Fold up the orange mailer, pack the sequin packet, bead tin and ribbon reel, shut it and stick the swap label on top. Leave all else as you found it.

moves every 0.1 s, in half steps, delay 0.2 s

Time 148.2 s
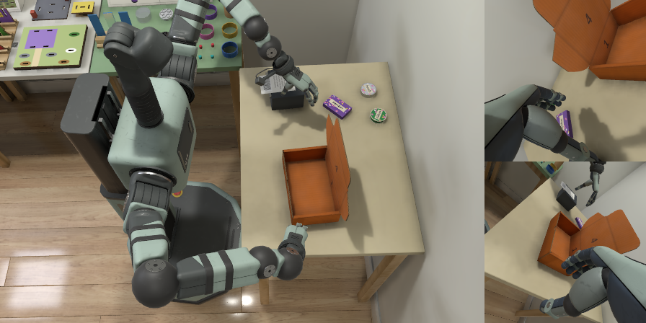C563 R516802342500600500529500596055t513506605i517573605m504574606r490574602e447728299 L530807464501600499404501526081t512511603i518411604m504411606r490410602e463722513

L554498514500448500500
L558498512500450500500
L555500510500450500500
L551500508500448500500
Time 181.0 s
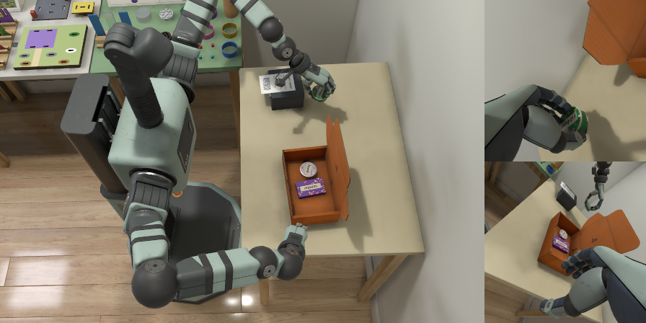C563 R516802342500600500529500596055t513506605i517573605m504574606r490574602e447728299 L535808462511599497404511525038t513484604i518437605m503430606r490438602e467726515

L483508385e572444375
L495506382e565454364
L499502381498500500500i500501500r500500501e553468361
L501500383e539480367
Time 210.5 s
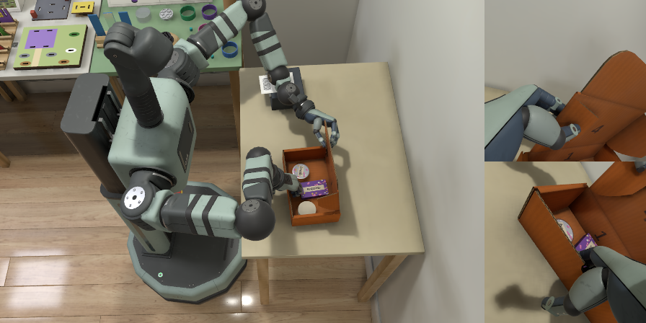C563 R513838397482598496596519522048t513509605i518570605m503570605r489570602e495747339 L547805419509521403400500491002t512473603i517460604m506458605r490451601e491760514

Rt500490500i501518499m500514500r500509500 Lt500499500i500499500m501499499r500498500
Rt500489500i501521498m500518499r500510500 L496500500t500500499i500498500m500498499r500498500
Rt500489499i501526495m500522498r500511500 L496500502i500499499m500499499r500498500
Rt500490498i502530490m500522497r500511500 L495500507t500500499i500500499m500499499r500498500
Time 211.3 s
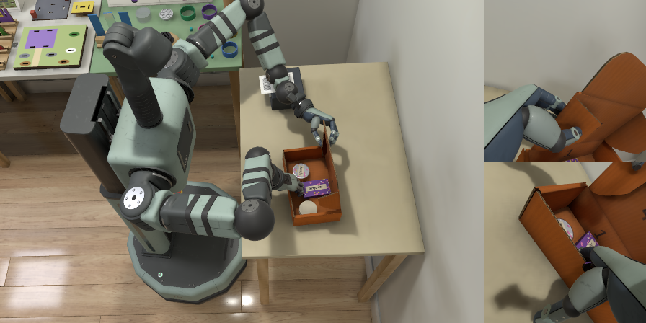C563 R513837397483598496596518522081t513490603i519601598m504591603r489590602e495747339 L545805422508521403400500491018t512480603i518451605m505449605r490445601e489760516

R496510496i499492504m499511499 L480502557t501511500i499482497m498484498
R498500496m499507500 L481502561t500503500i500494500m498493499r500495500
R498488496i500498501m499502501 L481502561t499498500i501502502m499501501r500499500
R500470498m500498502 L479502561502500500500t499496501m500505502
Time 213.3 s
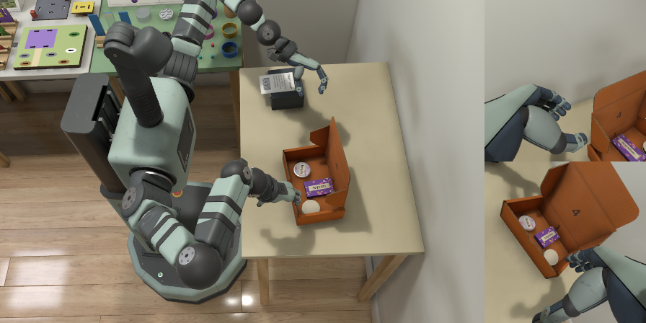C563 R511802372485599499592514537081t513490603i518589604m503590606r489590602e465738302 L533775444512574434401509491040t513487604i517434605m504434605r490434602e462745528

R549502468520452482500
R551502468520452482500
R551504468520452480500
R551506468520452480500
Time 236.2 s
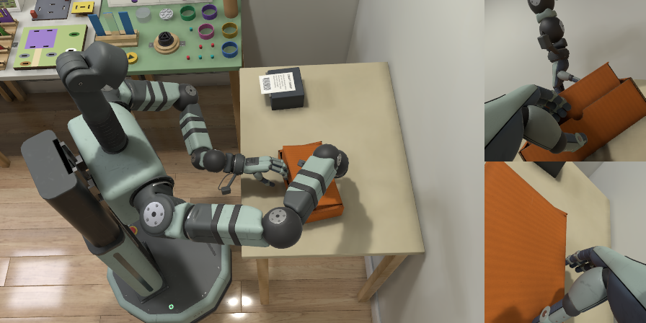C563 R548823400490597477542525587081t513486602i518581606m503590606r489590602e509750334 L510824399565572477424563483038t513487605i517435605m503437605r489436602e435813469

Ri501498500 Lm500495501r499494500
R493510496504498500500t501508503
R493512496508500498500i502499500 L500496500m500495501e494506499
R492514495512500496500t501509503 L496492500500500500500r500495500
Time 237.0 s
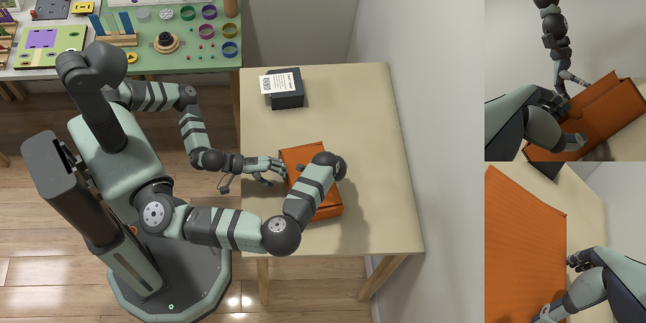C563 R548824400492598483543519588081t514489603i518583606m503590606r489590602e508752330 L508821399562575478422560482041t513487605i517435605m503432605r489431602e437811469

L515470502524506522500
Rt498507502i501497501 L524488499530512523500r500504500
L527506498530512523500
Rt498507502i501496501 L524518496526512523500
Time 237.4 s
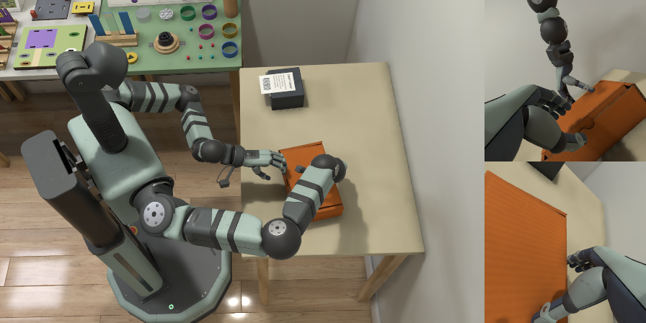C563 R548824400493598483543518588081t514490603i518583606m503590606r489590602e508752329 L509814400550586488413549491040t513487605i517435605m504434605r489432602e435818461

L513530494515508521500
Rt497507502 L503542495504504519500
L499536497502500513500e491512488
L498522499e495504504
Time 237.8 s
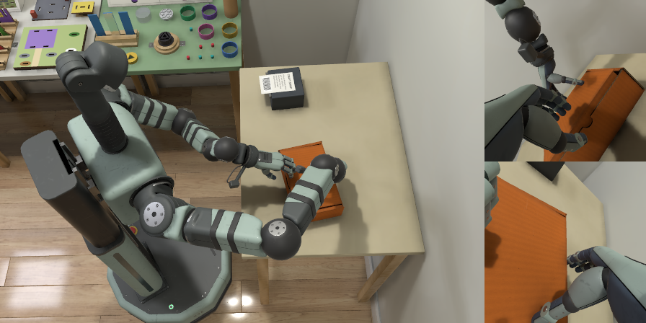C563 R548824400492598484543518588081t514490603i518582606m503590606r489590602e508752329 L513820399533595498406533504040t513487605i517435605m504434605r489434602e433824449

L498516503
Rt499503500i501497500 L497516501
Rt500501500 L497518501
Rt500499499i501498500 L497516501
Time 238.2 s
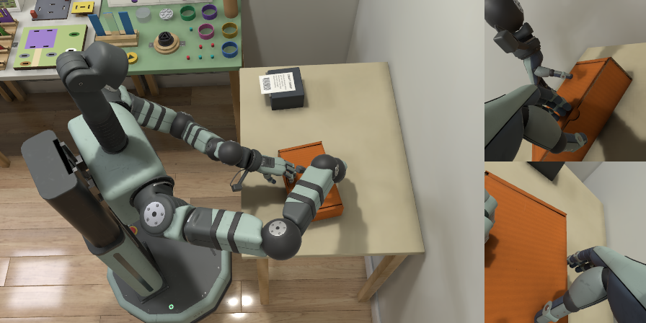C563 R548824400493598484543518589078t511495605i518582606m503590606r489590602e508752329 L513824399531595499405531504040t513487605i517435605m504434605r489434602e432825450

Rt501496499i501496501 L497514501500500500500
Rt501495499i501495502 L497512501m500501501
Ri501494502
Ri501496501 Lm500502501
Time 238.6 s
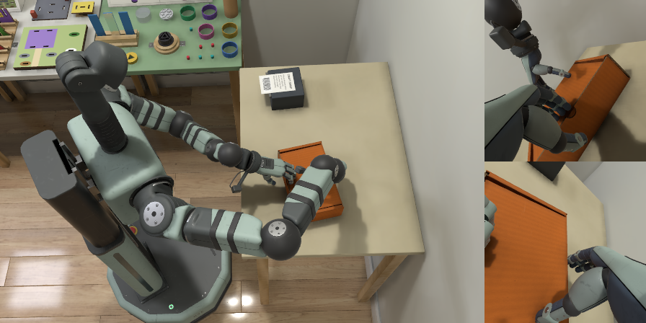C563 R547824400493598484543518589081t512492604i517582606m503590606r489590602e508752329 L513825399532595498405532504041t513487605i517434605m503433604r489434602e431825452

Rt501499500
Ri501497500 Li501500500
Ri501498500
Lm500503502
R497498498t500501500i501497501m500498499r500498500 Lt500498500i500502500m500502501r500502500
R503490499502496501500t500505501i500501500m500494499r500495500 L497500501t500496500i500504500m500504501r500504500
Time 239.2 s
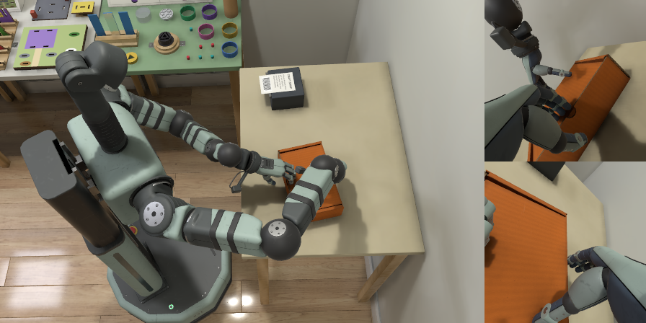C563 R547824400493598484543518589081t513490603i517582606m503590606r489590602e508752329 L513825399532595498405532504041t513487605i518434605m503433605r489434602e431825452

R507480500506492499500t500508501i500501500m500491500r500492500 L497488501m500505500
R512464500509486496500t500510501m500490501r500490500 L494468506m500505500
R507448500515482495500t500511500i500502499m500489500r500489500 L487448513498500499500t500492499i499504500m500502500
R490432501519478493500t500511500m500489500r500489500 L471444539501498491500t501483496i499509498m500503499
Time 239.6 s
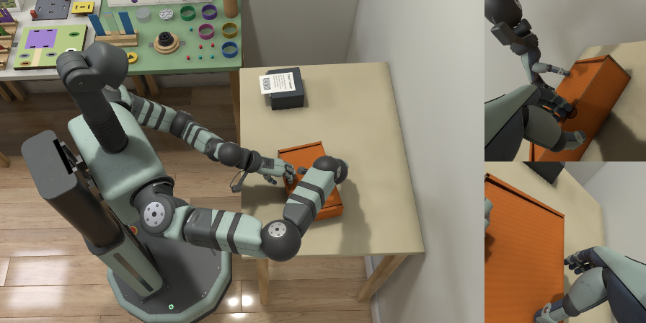C563 R550820400495599488536513592070t513499605i518583606m503580606r489580602e508752328 L512821400531595499405531504033t513483605i518438605m503438605r489438602e432824450

R472420506523474493500t500511500i500501500m500489500r500489500 L459452566501496484500t500501500i499500500m500501500
R456418515524470491500t500511500m500489500r500489500 L449466589500494477500i500497500
R448428519523472493500t500512500m500488500r500489500 L447482597500494477500m500499501
R464454513515482495500t500503500i500497501m500499500r500502500 L447490597500494477500
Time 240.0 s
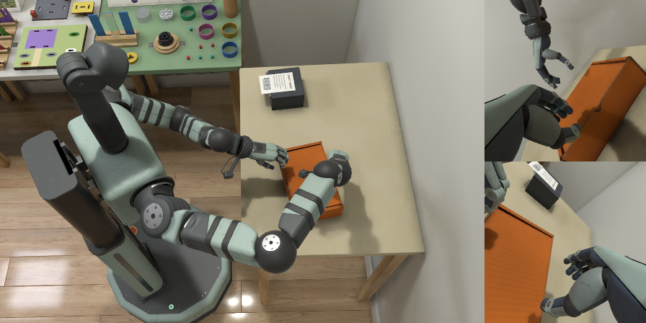C563 R545806401500600502521498598054t513510605i518585605m503568605r489568602e504749320 L506813411540591500409540502026t513479604i517441605m503439605r489438602e428825462

Rt501513498i500488501m500498499r500504500 L449492593500494477500
R497498501t500499500i500498500m500498500r500497500 L454492585501494479500
Rt500502500i500498499m500495500r500495500 L459492573502496482500e452416614
Rt499500501i500498499r500495500 L460494567501496484500e464406595
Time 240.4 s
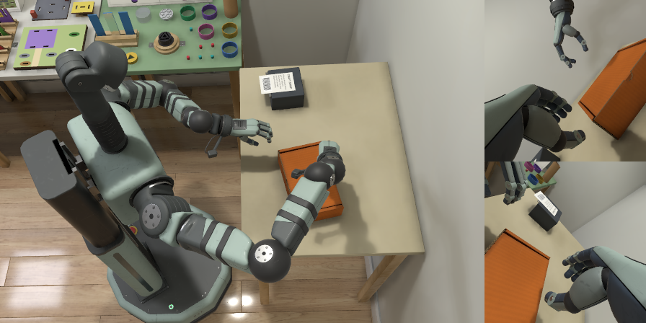C563 R541800403502600509513491599037t513520604i518577607m503563605r489567602e502749316 L496811430555584502416555499032t513483604i517438605m503438606r489438602e414818487

Ri500492499m500497500r500495500 L455494580501494479500e444434571
Ri500490500 L448494590500494477500e405466554
Ri500490500r500497500 L446494598500494477500e385462549
Ri500489500 L450496599500494477500e393428551
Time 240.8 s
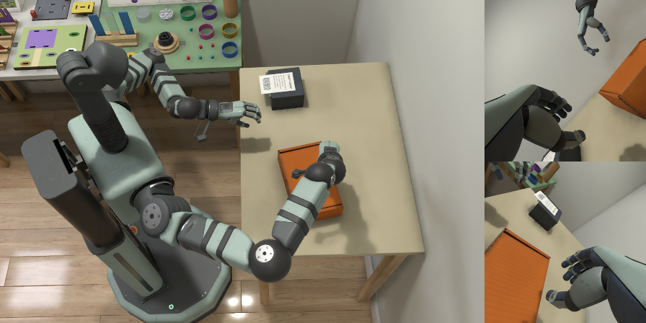C563 R541800403501600509513491599033t512520605i518572605m503559605r489560602e502750316 L488809447566575504425566497032t513483604i517438605m503438606r489438602e401804503

Rt500503499i500494500 L454500601502494478500e401412542
Rt502515496i500494499m500496499e504506505 L460506602501496479500
Rt500499500i500496500m500501500 L472520602501498484500
Rm500501500 L488536594500500488500
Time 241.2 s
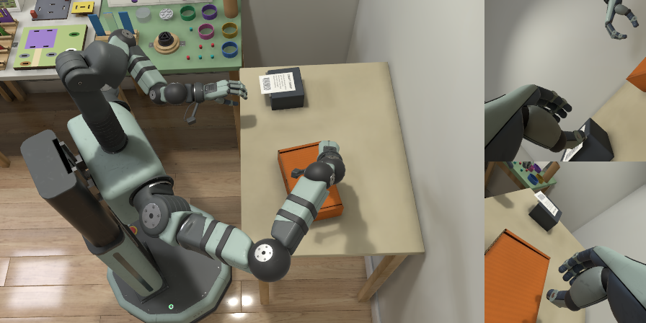C563 R541800403501600509513491599023t513524604i517562605m503558605r489559602e502750316 L479809468576564507436577494032t513483604i517438605m503438606r489438602e378789511

L513554577501500491500
Ri500499500 L531562552
L525544525501500498500
hold
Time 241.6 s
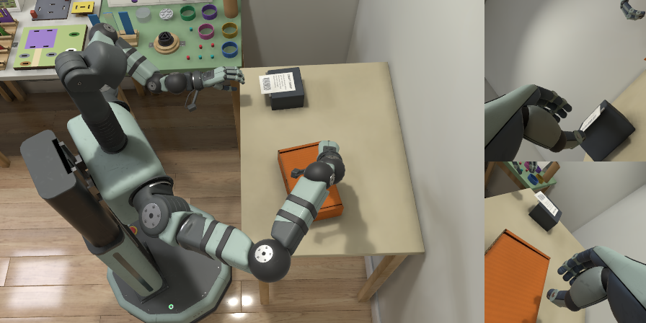C563 R541800403502600508513491599026t512520605i517559605m503559605r489559602e502750316 L481819484580559507441581494032t513483604i517438605m503438606r489438602e373788511

L498498499
hold
hold
hold
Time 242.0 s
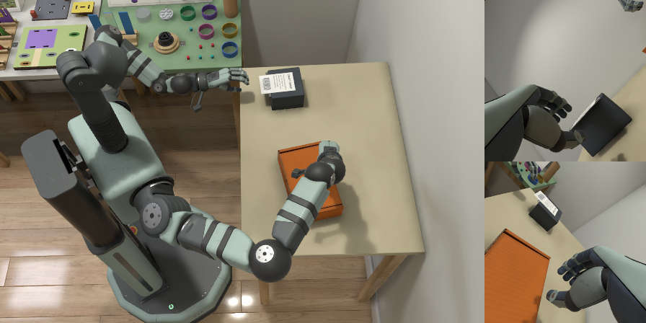C563 R541800403501600508513491599026t512520605i517559605m503559605r489559602e502750316 L482820485581559508442581494032t513483604i517438605m503438606r489438602e374789511

L501500498
L502500497
hold
hold
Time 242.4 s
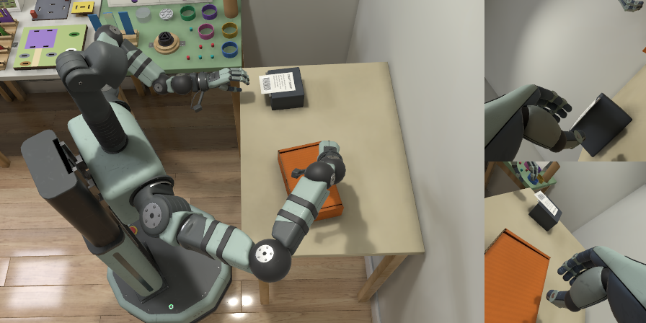C563 R541800403501600508513491599026t512520605i517559605m503559605r489559602e502750316 L482821485581559508441581494032t513483604i517438605m503438606r489438602e375789511

hold
L527506503
L553512505
L565510505
L554504503
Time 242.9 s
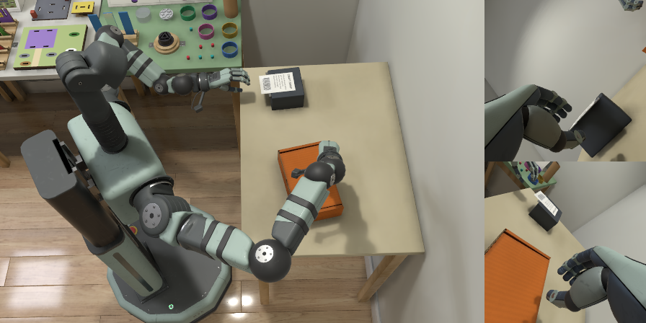C563 R541800403502600508513491599026t512520605i517559605m503559605r489559602e502750316 L486822485581559508442581495032t513483604i517438605m503438606r489438602e380790511

L541498502
L528496504
L513498501
hold
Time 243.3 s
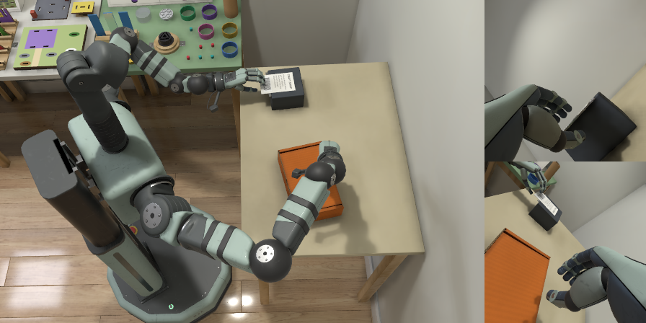C563 R541800403501600508513491599026t512520605i517559605m503559605r489559602e502750316 L497823486581559508441581495032t513483604i517438605m503438606r489438602e388791511

L498500499
hold
Lt500498500m500503500r500502500
L498498499t500494500i500504501m500506500r500505500
Lr500505500
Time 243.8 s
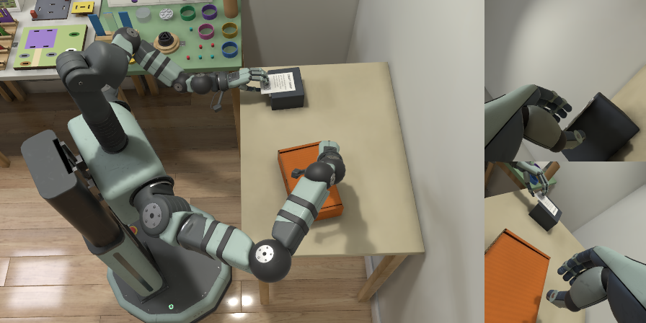C563 R541800403501600508513491599026t512520605i517559605m503559605r489559602e502750316 L498823487580559508441581495032t513483604i517438605m503439606r489438602e388791511

Lt500495500i500505500m500506500r500505500
Lt500496500i500506500m500506500r500505500
Lt500496500i500507500m500506500r500505500
Lt500496500m500506500r500505500
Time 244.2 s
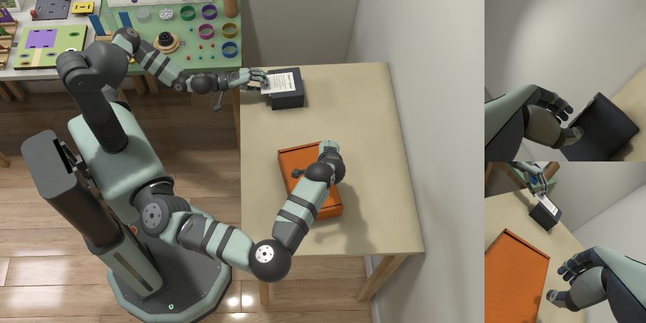C563 R541800403501600508513491599026t512520605i517559605m503559605r489559602e502750316 L498823487580559508441581495019t513477605i517444606m503446606r489444602e388791511

Lt500496500i500507500m500506500r500505500
Lt500496500i500507500m500506500r500505500
Lt500496500i500507499m500506499r500506500
Lt500495500i500507499m500501499r500506500
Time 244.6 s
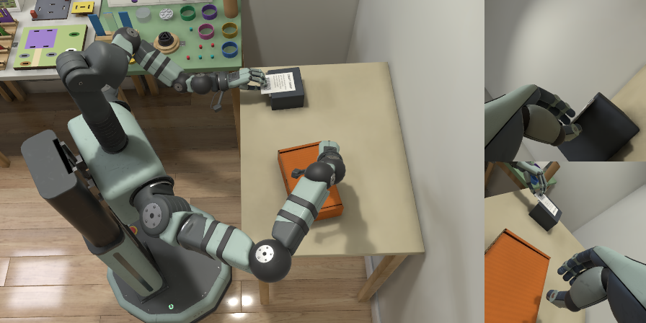C563 R541800403501600508513491599026t512520605i517559605m503559605r489559602e502750316 L498823486581559508441581495006t513472605i517453606m503453606r489451602e388791511

Lt500495500r500506500
Lt500494498i500504498m501504498r500506500
Lt502481491i499512494m501508497r500506500
Lt504469483i499519490m501511495r501506497
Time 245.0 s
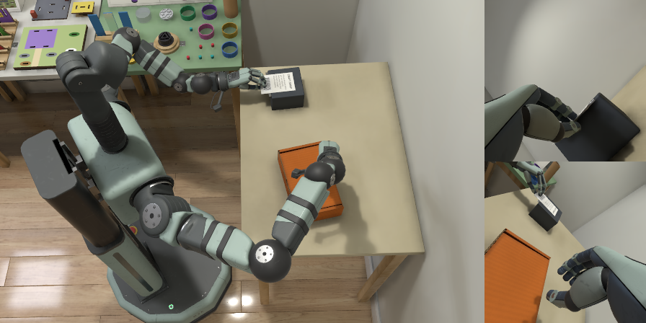C563 R541800403501600508513491599026t512520605i517559605m503559605r489559602e502750316 L498823486581559508442581495002t513469605i518455606m503454605r489457603e388791511

Lt505466480i499519490m501512494r502508496
Lr503509495
Lt504470482m499512494
Lm497513493r502508496
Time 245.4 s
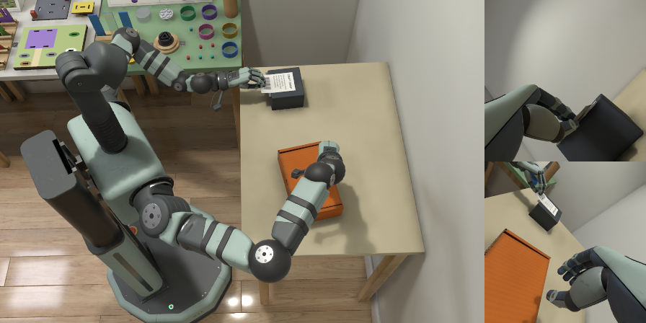C563 R541800403501600509513491599026t512520605i517559605m503559605r489559602e502750316 L498821487581558508443582495000t514466603i517458604m508455605r489458603e388791511

Lr501507496
hold
L497508501t504472484i499516491m501511494
L497502501499500497500t504476487i500513493m502509495r501506497
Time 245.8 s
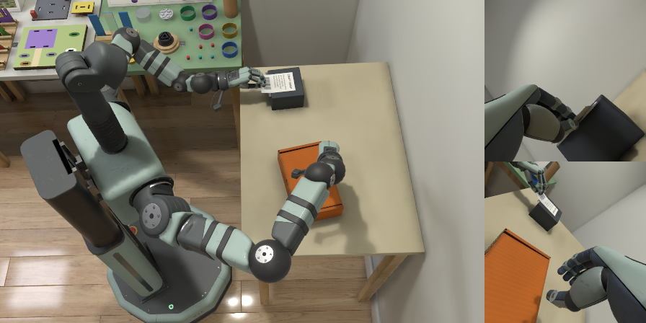C563 R541800403501600509513491599026t512520605i517559605m503559605r489559602e502750316 L498821486582557508443582495000t513466603i517458604m502456605r489458602e388791511

L499492502499498490500t503479490i499511495m502508496r501505497
L500476500500498481500t502482491i500510495r501505498
L503460499501500475500t502484493i502510496m500506497
L506452501503500473500t502485494i502509496m500505498r501504498e510518492
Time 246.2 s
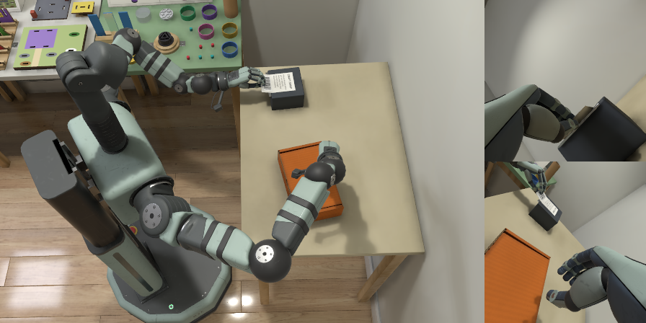C563 R541800403501600508513491599026t512520605i517559605m503559605r489559602e502750316 L499818487586550508451587495000t513465603i517458604m504458605r490459602e389793510

L510450499503500473500t501486495i498508497
L512450500502500478500t500487495m501504498r500501500
L514448500502500482500i499509496r500499501
L515448498500502486500t500489495i500510495
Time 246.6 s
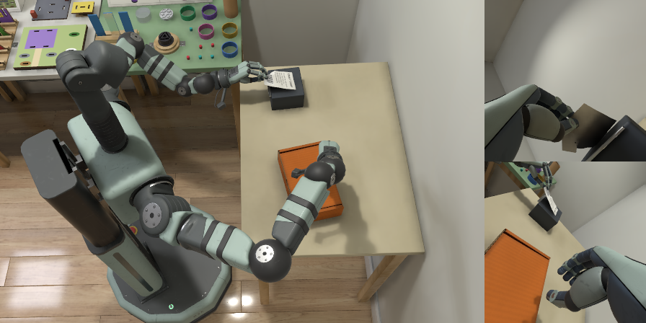C563 R541800403501600508513491599026t512520605i517559605m503559605r489559602e502750316 L501809487593535509465594497000t514465603i517456605m503458605r490462600e392795509

L513450494500506488500
L510450487500516493500i499509496r500501500
L508454484500524496500t499489495
L503472488500518500500r500501499
